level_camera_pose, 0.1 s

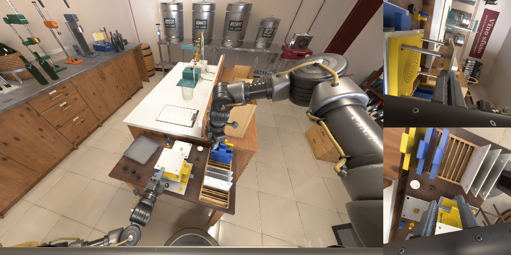R 109 531 398, 0 100 0, 31 0 -95, 34. L -155 651 314, 28 2 96, 0 -100 2, 3. Base. Head 0 46. Camera 1616, 0 72 70, 100 0 0
R527633349500600500531500405034 L461663328528502596500400502003 B500500500 E500500

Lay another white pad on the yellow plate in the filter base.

R534636352500600500497500400034 L461664328528507596502400506000
